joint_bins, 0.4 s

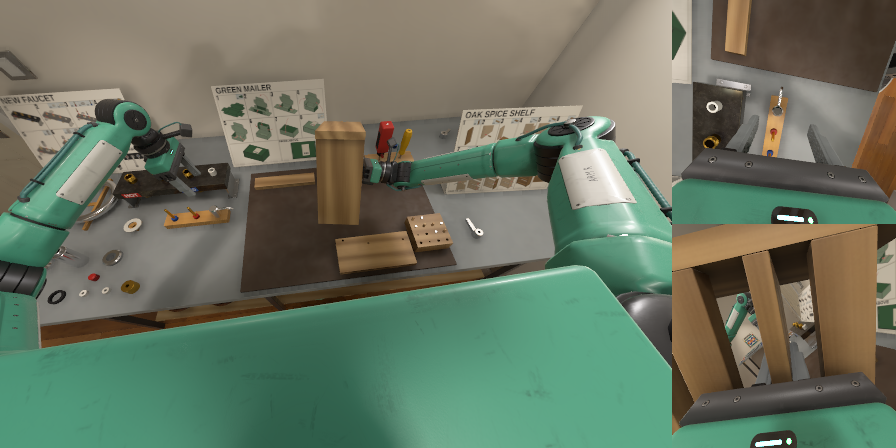R joints 80 40 -124 83 -129 -55 55, 646 -104 203, 25 96 12, 86 -17 -49, 18. L joints 55 48 -48 89 75 -98 120, 636 341 207, -1 -17 -99, -100 1 1, 72. Torso joints 791. Base. Head -9 58. Camera 127 -10 706, 52 -8 -85, -15 -99 0

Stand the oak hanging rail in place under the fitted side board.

122 115 130 97 92 94 92 1 128 128 128 128 128 128 128 167 128 128 128 128 128 128
